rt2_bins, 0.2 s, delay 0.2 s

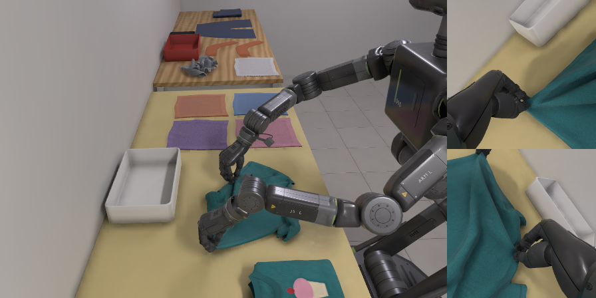R 601 -60 33, 2 1 -100, 87 49 3, 0, tips 15 38 126, 22 52 126, 6 53 126, -13 47 121, -28 49 109. L 668 243 39, 3 -1 -100, -99 15 -3, 0, tips 15 -40 125, 23 -53 127, 3 -48 125, -13 -47 122, -27 -49 109. Base. Camera 634 998 823, 0 -85 -53, -100 2 -3

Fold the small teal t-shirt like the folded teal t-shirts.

0 133 122 149 133 117 124 255 128 128 128 128 128 128 128 128 128 128 128 128 128 128 128 132 123 148 128 117 137 255 128 128 128 128 128 128 128 128 128 128 128 128 128 128 128 128 128 128
